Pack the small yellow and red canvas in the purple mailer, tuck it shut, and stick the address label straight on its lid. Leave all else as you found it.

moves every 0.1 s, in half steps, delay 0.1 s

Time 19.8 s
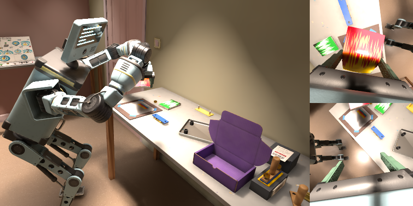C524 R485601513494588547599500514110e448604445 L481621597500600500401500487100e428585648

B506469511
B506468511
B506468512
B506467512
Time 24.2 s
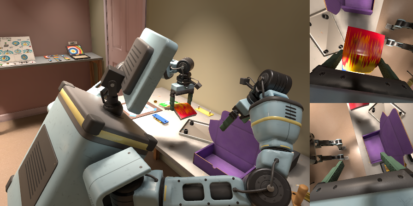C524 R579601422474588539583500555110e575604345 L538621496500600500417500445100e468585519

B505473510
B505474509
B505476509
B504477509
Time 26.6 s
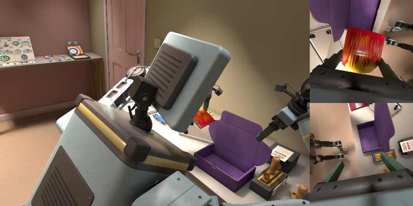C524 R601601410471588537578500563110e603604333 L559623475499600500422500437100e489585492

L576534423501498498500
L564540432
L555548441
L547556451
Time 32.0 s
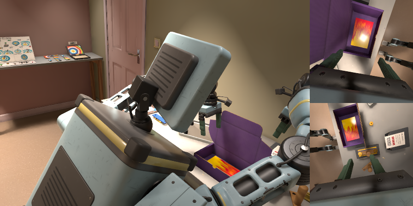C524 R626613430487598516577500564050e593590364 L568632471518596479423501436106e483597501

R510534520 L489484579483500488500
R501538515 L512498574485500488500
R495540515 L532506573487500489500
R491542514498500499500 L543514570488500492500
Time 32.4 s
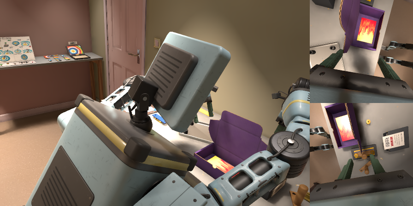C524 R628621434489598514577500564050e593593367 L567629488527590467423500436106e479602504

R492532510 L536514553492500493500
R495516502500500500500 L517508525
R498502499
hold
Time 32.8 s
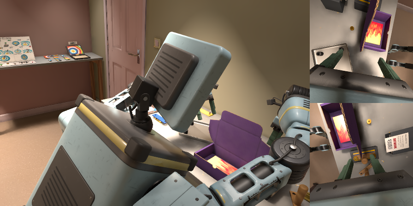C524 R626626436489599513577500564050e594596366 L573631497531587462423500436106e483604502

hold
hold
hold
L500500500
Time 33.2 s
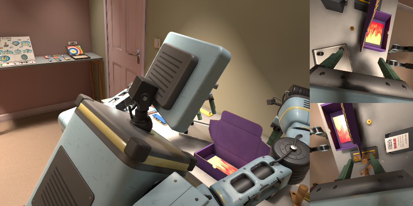C524 R626626436489599513577500564050e594596366 L573631497531587463423500436106e483604502

hold
R500504500500500500470 L503508497500500500460
R496514499 L509520493500500500460
R496522501 L513528488500500500460
R496524501501502498500 L514530486501500498460
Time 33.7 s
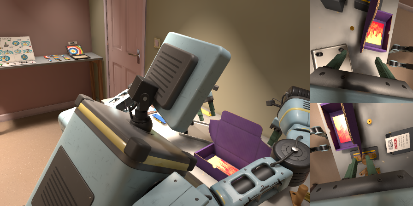C524 R626629436489599513577500564020e595597365 L575635496531587463423500436071e484605502

R496528501 L511530487501500498460e504508501
R497530503 L510530489500500500463e507506498
R496534505 L511530487
R496536505 L511532487
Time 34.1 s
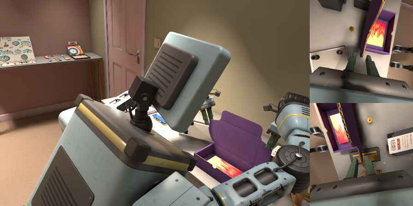C524 R625635437490599514578499563020e597601363 L577641493531587463423501436020e485608502

R497528503 L508526490
hold
hold
hold
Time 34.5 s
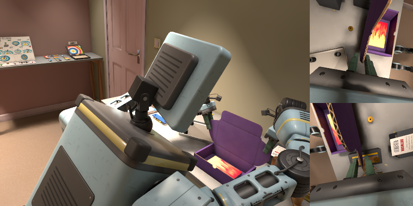C524 R625639437490599514578499563020e598602362 L578645492531587463423501436020e486609502

R500500500502500501480 L500500500500500500480
hold
hold
hold
hold
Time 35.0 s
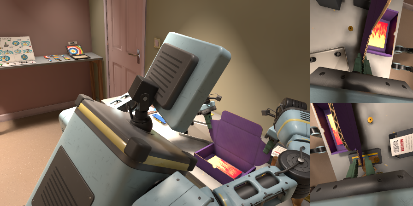C524 R625639437490598514578499563020e598603362 L578645492531587463423501436002e486609502

hold
hold
hold
hold
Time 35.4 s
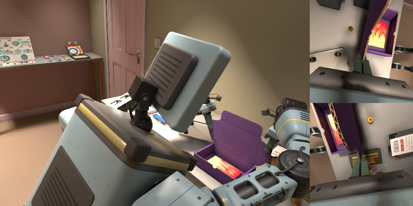C524 R624639437489598514578499563002e598603362 L578645491532587463423501436002e486609502

hold
R494500498501516498500 L495500496501484498500
R491500495501532498500 L492500493501468498500
R488500492503538497500 L489500488501462496500
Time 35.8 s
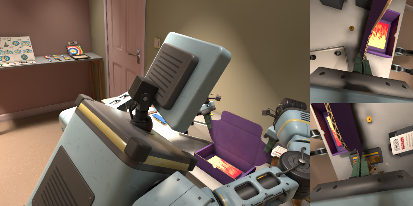C524 R623639437492598516584499554002e599603359 L577645491536587467431502428002e481609504

R487502493503538497500 L491500488501462496500
R487502493503538499500 L492500487501462498500
R487500495503538499500 L492500487501462498500
R487500495503538499500 L492500487501462496500
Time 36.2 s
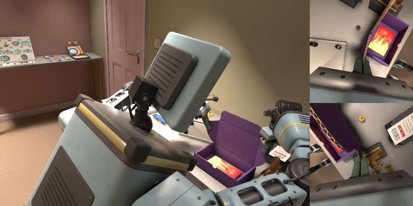C524 R621639435498598520596496528002e601603352 L575645488546586480454504411002e474607508

R487502495503540497500 L493500485501462496500
R485502495503540497500 L495502483501462496500
R485502495505538498500 L495502483502462494500e492478499
R484502497505538498500e502490484 L495502483502462494500e497478497
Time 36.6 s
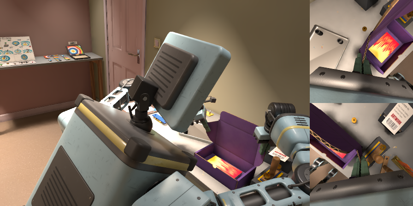C524 R618640434506597523600494499002e602603347 L574645485554584496482507402002e471603508

R484502498505538498500e500488487 L495502483500462494500e502478494
R485504499505538498500 L497502484500462494500e509482493
R485506499507538498500 L500502483500462494500
R485506499507538498500 L500504483501462492500
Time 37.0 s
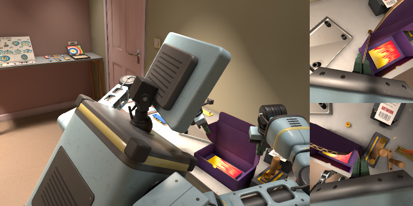C524 R614640434515596525595493470002e602601344 L573646481557581512511507401002e472599507

R484504498510538497500 L498504482502464488500
R482506498510536495500 L498504482502464488500
R484506498510536495500 L500504483503464486500
R484508498512536496500 L502506484503464486500
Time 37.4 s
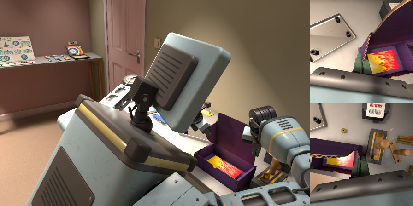C524 R611641434526592528583494445002e602601342 L573647478559575530538506408002e477599505

R484510498514536496500 L502508484501466485500
R482512498517532495500 L500510483504470482500
R480516495519528490500e502502488 L498514482508472477500
R480520491522524486500e502506488 L495516483511476474500
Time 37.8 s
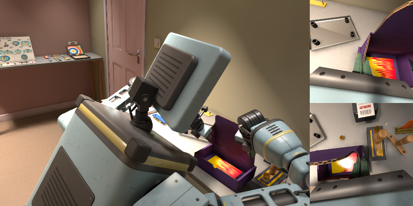C524 R607643433538586533567498426002e602602340 L572649474560565546560502420002e484601501

R481522489523518483500e503512486 L493518485514484473500
R481526487523510478500e504518482 L491524488518492472500
R482530485522502474500e505524480 L489526490523498472500
R484530486521496471500e500514489 L488524492526502473500e521526488
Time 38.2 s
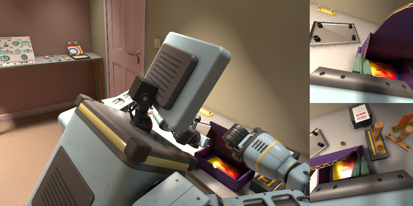C524 R603648431555571544562502421002e603605336 L571654472568545558565498424002e490607499

R488528487516494472500e505530487 L489524494527506478500e524504481
R493516491508496484500 L493514495517504487500e517492487
Le509496493
R499500502500500500500
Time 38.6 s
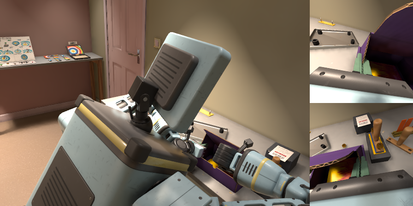C524 R601652429563558552564499423002e604610334 L569657471574529561563500423002e493607497

hold
hold
hold
R500500500497500501540
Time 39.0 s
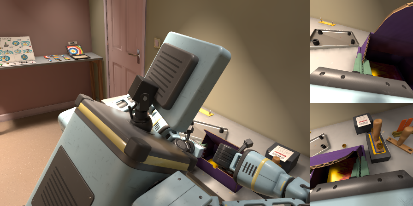C524 R601652429563558552564500423002e604610334 L569657471574529561563500423002e493607496

R500500500498500499540
R500500500500500500540
R500500500500500500538
hold
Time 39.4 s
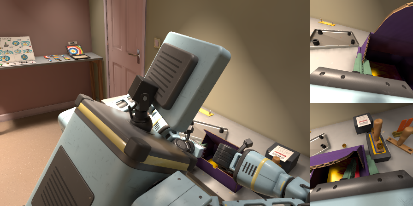C524 R601652429563558552564499423046e604610334 L569657471574529561563501423002e493607496

hold
R499498497
R489486483
R478472465497498501500
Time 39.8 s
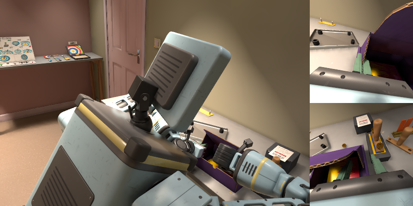C524 R600651428562559552564499423055e604609333 L569657471574530561563501423002e493607496

R485464452493492502500
R498462444487482502500
R520460437478470503500
R531460437470460506500e472478386
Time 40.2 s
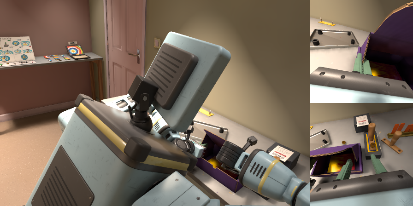C524 R599643416555565553574493433055e602605316 L569657471574529561563501423002e493607496

R529456459469456508500e475476421
R519454488468454506500e486472474
R509454516466452505500e498464516
R501452532468452506500
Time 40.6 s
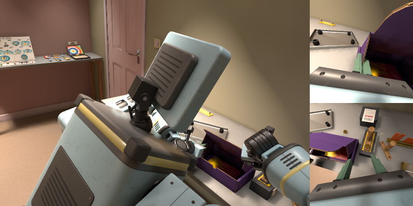C524 R604633412533580551592485464055e598599308 L569657471574529561563501423002e493607496

R496452541468452508500
R493458544466454507500
R485470550466454505500
R476480557468452506500
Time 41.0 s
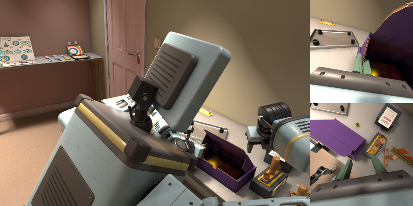C524 R602624421513592537599486502055e599591326 L569657471574530561563501423002e493607496

R467496565468454506500
R458508572468454506500
R449516579468454506500
R444520582468454506500
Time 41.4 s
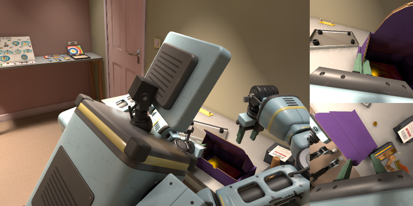C524 R593624437498599516592496539055e596588353 L569657471574530561563501423002e493607496

R445522584469454504500
R449520578471458505500
R468512548482474502500
hold
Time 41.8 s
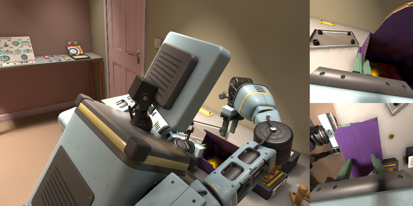C524 R583628452493600494577509563055e584589380 L569657471574530561563501423002e493607496

R503500499
R503500499502500501500
R499500502
hold
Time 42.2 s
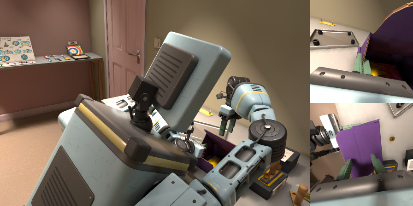C524 R583628452493600494577509563055e584589380 L569657471574529561563501423002e493607496

hold
hold
R500512500e501498498
R496524499500498500500
R493526495
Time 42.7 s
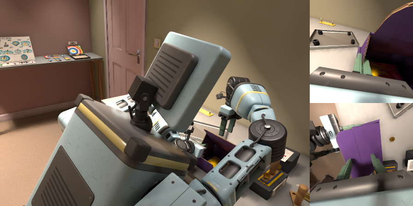C524 R583630452493600494577509564055e584589379 L569657471574529561563501423002e493607496

R490522492
R489526490
R489532490
R492536493
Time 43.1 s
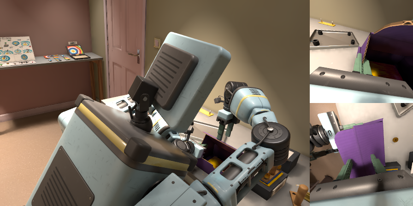C524 R581634450493600494576509564055e587591377 L569657471574528561563501423002e493607496

R496536494
R500534500
R505536504
R510534508498500499500
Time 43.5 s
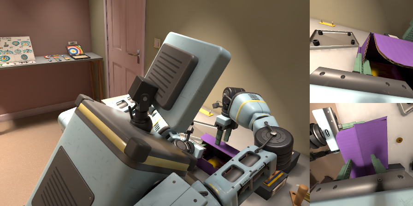C524 R580640450493600494576509564056e588594377 L569657471574528561563501423002e493607496

R513530511497500501500
R515526512497500503500
R515522512496500505500
R513518511494500506500
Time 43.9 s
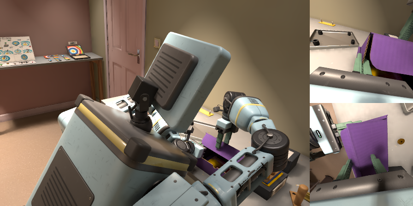C524 R582645452490599491576513564056e587597380 L569657471574529561563501423002e493607496

R512518508493500508500
R509514505496500505500
hold
hold
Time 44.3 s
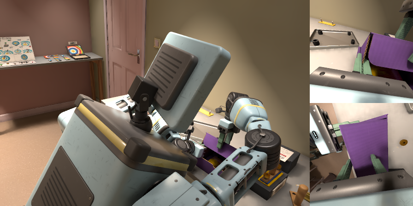C524 R583646453485598488575519564056e585599383 L569657471574530561563501423002e493607496

hold
hold
R502508501
hold
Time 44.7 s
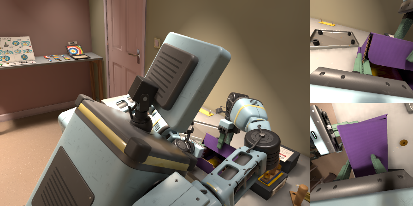C524 R584647453485598487575520563056e585600384 L569657471574529561563501423002e493607496

hold
L500498500498500499514
hold
hold
hold
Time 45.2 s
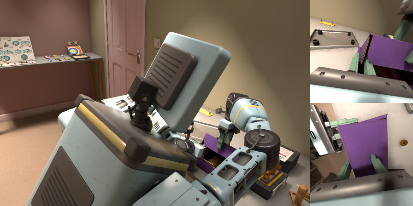C524 R584647453485598487575519563056e585600384 L569657471574529561563500423016e493607497

L493504495499502502500
L480504484499502504500
L471504475496502505500e504490495
Re500500500 L468504472496502505500e508474488
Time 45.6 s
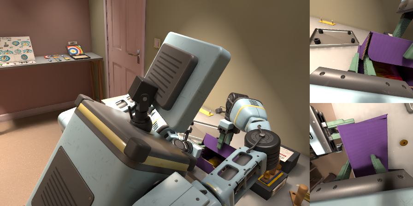C524 R584647453485598488575519563056e585600383 L565657468574532559562500422016e493606496

L467502480494504506500e497470497
L465502492490506509500e476476515
R502508501501500498500 L466500507486512514500e449474531
R500510500504500495500 L466498518482518521500e418476547
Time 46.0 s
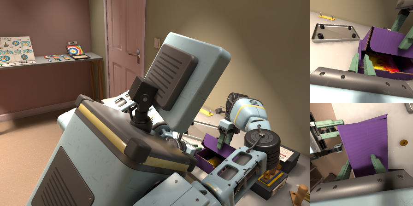C524 R584647453486598488575519564056e585599383 L557658465575541553558500418016e488600499

R499516497508500490500 L469490527479520524500e394476554
R496520494512500485500 L470486530477522528500
R496524494515500482500 L472476531475526529500
R496526494517500481500 L473472529473526529500
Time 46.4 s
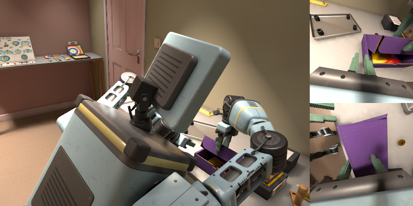C524 R582650452495600496576506565056e589598377 L551654471571563532544496410016e464594508

R496528494518500479500 L480476521477520522500
R496528494518500479500 L493488508
R497526497517500481500
R499524497515500482500
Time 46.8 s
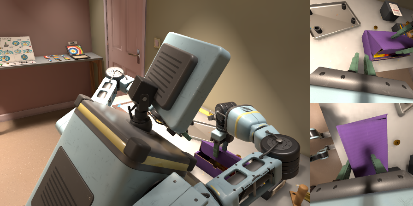C524 R581655451510599509576487564056e592597371 L548651474567572519536490407016e453591510

R501520498514500486500 L499502502500500500500
R501520498511500487500 L499502502
R500518500511500487500
R500516500508500490500
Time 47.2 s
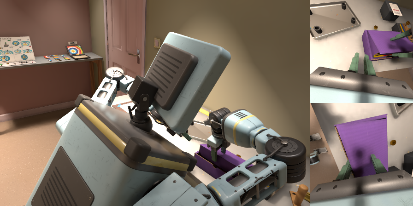C524 R580658450520596517574473562056e594596368 L548651474567572519536490407016e453591510

R502510501505500493500
R502506501
hold
hold
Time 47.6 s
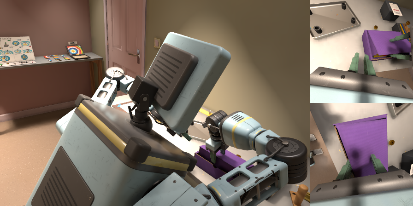C524 R580659450523595519573470562056e594596368 L548651474567572519536490407016e453591510

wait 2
R496492499492500512526
R491482495481500523500
R493482495475500527500
R495490496476500526500
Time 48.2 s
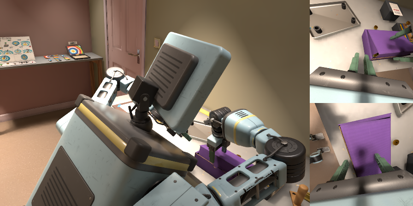C524 R579656449510599508576488564082e593597370 L548651474567572519536490407016e453591510

R494502498485500518500
R495514496492500510500
R496522494
R496530494497500501500
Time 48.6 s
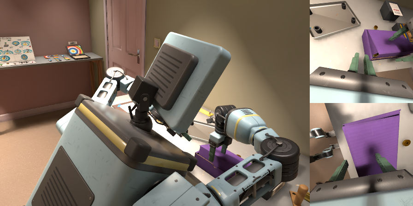C524 R578658449501600501576499564082e592600372 L548651474567572519536490407016e453591510

R496536494
R499534497
R501526498
R501518498
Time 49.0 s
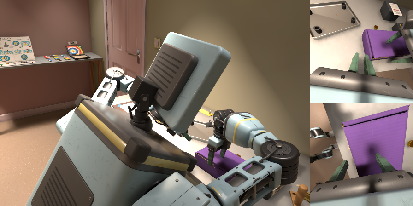C524 R577663448500600500576499565082e593602373 L548651474567572519536490407016e453591510

hold
hold
R504486499498500499500 L508494507502516501507
R514460503499502496500 L517486512502530501500
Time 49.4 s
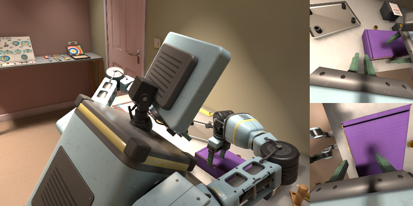C524 R577662448501600500576499565082e593602373 L548651474568572516532491406016e452591510

R538446513507504481500 L517480517502536501500e468514508
R563450520510506465500 L516480514504536499500e474518508
R582454525512510455500 L516482516504536499500e479514505
R592458528515512452500 L517484517504536499500e487504502
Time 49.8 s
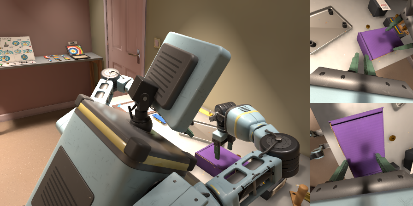C524 R590651452523597506577478560082e590594373 L552646477570572499506494400023e446594511

R595462525515510452500 L517484517503536499500e489498500
R595468521514510454500 L517484517503538499500e497504501
R590478515513508458500 L517488517504540499500
R588488510510506461500 L519494517504540499500
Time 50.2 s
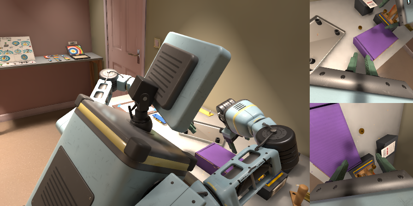C524 R610644456555583512568447551082e588589373 L556643481567572482478496403023e445595512

R588500503510508465500e501502498 L519496519504540499500
R585508498509508469500e503508497 L519498519504542499500
R585512494508506471500e508516496 L521500520504544499500
R586514492508506471500e510522497 L520502522504544499500
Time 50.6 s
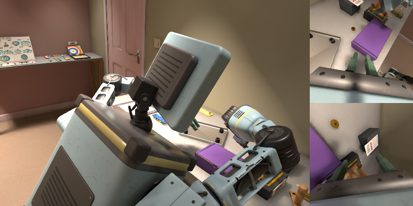C524 R629645456574566514555429543082e589592373 L560642486559572464449499414023e451602513

R586514492508506471500e508524503 L519502524504544499500
R577514493507504475500e506522502 L519502524504542499500
R546510495505502485500 L520504526506542500500
L517504523506540500500
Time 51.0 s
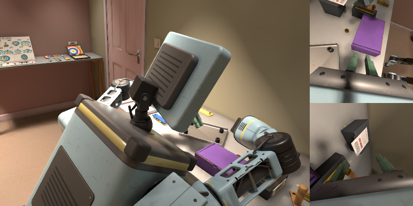C524 R644648455585552514544418538082e590596374 L565643491545574450424501435023e464607511

L510502514503526499500
hold
hold
hold
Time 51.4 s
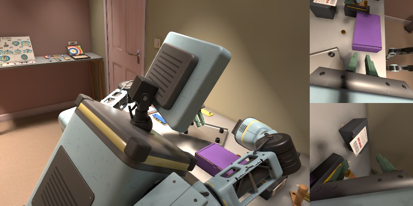C524 R644648454585551514543418538082e590596374 L566643493539574445417502444023e469608510

hold
R503514503500500500460
R506526508500500500460
R507532511500500500460
